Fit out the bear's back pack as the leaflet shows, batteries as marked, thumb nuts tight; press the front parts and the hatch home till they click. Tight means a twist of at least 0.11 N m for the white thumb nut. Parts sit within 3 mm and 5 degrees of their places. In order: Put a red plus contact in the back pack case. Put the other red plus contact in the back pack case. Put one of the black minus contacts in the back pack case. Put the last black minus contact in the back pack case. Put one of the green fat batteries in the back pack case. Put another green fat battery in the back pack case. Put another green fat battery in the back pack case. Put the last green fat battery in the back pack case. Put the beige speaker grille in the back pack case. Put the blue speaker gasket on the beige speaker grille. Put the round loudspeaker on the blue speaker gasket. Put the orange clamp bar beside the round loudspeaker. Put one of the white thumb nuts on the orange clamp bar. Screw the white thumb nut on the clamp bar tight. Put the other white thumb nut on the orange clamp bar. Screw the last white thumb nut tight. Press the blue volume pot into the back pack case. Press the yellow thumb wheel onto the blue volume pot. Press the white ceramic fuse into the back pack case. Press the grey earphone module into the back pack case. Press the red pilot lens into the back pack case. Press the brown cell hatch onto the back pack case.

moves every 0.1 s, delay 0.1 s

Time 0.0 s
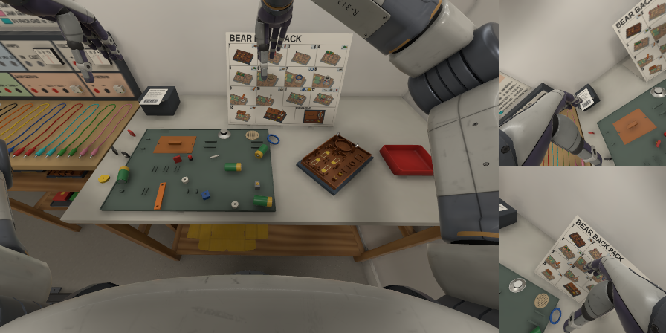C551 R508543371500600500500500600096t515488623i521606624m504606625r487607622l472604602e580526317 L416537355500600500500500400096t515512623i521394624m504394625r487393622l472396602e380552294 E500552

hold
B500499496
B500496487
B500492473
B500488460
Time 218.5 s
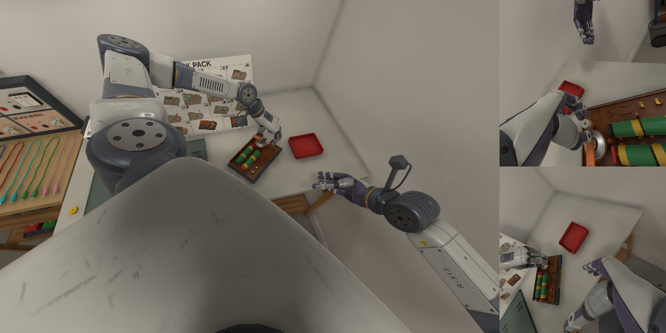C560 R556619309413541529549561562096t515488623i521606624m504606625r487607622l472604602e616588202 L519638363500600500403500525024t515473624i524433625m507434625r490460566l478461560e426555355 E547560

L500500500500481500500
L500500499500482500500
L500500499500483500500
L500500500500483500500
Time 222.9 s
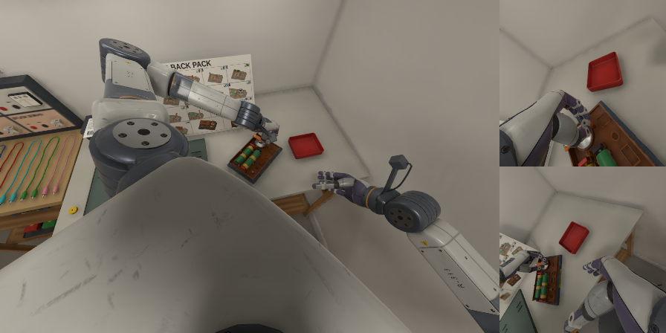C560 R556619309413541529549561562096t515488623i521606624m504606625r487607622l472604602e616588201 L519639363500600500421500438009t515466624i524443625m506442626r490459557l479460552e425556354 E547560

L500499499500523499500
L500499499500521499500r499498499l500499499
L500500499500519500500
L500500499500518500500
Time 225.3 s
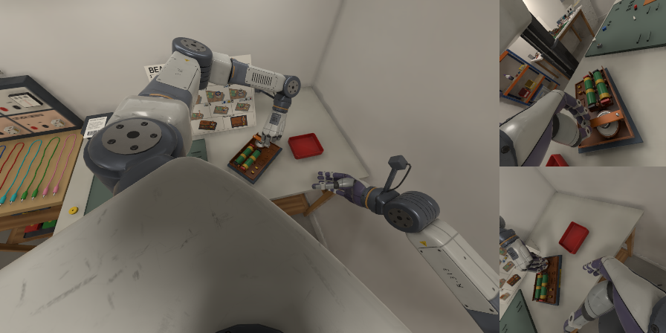C560 R555619309413541529549561562096t515488623i521606624m504606625r487607622l472604602e616588201 L519639363501600500550500587008t516466624i524444625m506443625r490457556l478458551e461560364 E547560

L500499500501554500500
L500499500501542500500
L500499500501522501500
hold
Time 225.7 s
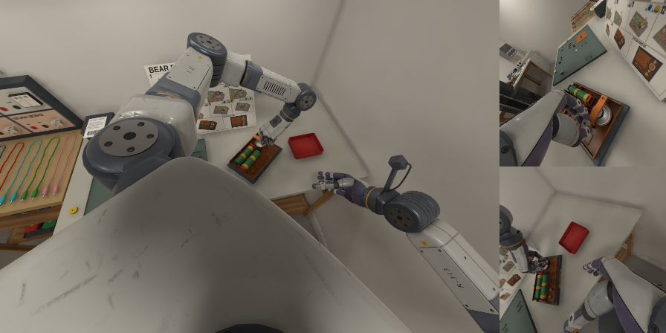C560 R555619309413541529549561562096t515488623i521606624m504606625r487607622l472604602e616588201 L519639363500600499592500539008t517466624i524443625m506443625r490457556l478458551e471558364 E547560

hold
L500498500500498500500t498487496i499506498m500505498
L500497500500496499500t499495499i499502499m500502499
L500497500500493499500t500501500i500499500m500499500
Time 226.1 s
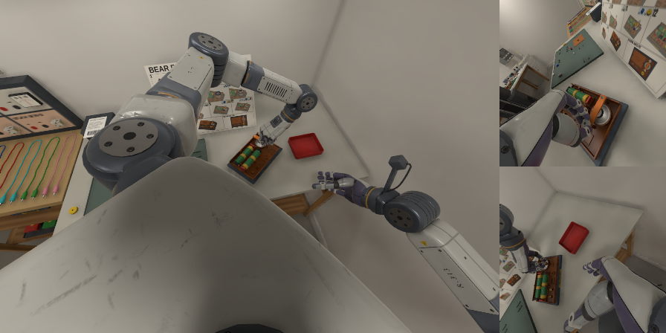C560 R555619309413541529549561562096t515488623i521606624m504606625r487607622l472604602e616588201 L519639363499600499592501539009t517467624i524443625m506443625r490457556l478458551e472558364 E547560

L500498500501487500500t500503500i500497500m500497500
L500499500501470500500t500505500i500496500m500496500
L499500500500453500500t499506500i500492500m500492500r500502504l500501504e481504500
L498501500500444500500t499503500m500494500r500501504l500501503
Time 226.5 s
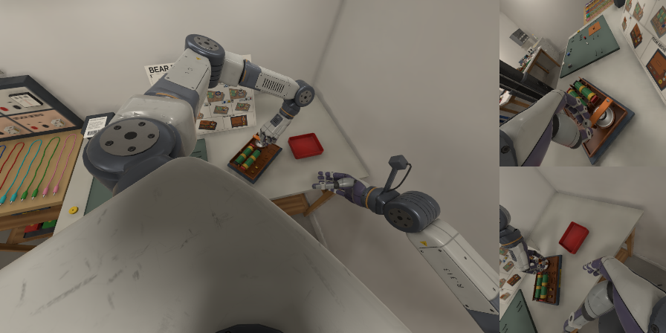C560 R555619309413541529549561562096t515488623i521606624m504606625r487607622l472604602e616588202 L519638364500600500576500565017t516471625i524439625m506439626r490457556l478458551e469559365 E547560

L499500500500442500500r500502507l501502505e466500499
L499500500500441499500l500500503
L500499500500442499500i499500500r500501505l500499503
L500500499500442499500r500500502l500500502e454496493
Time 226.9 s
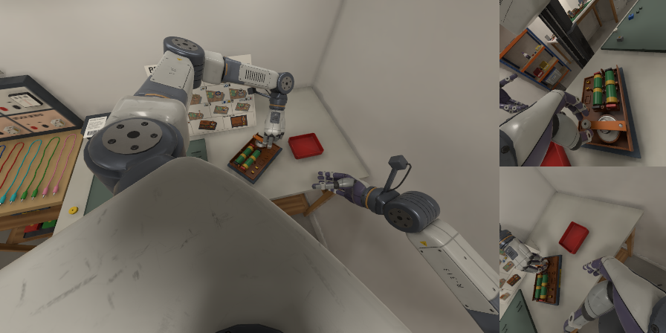C560 R556619309413541529549561562096t515488623i521606624m504606625r487607622l472604602e616588201 L519638363499600501505499600025t516473625i524433625m506434626r490460563l478460556e457559364 E547560

L500500500500443499500r500500502
L499500500500446499500
L499500499500451499500l501500501
L500500499500457499500
